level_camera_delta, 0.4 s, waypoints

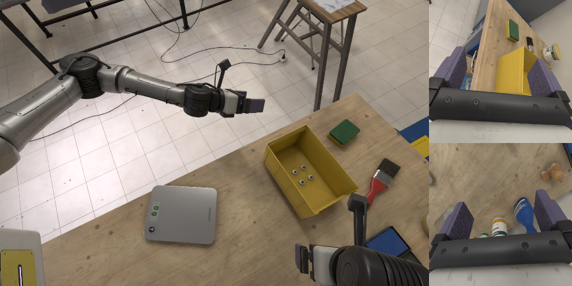R 192 471 -15, 8 99 13, 99 -7 -11, 94. L 84 545 412, 90 36 23, 41 -54 -74, 94. Camera 724, -4 89 44, 100 5 0

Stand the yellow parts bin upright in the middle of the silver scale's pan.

R500500500500500500500 L566511400533510546500
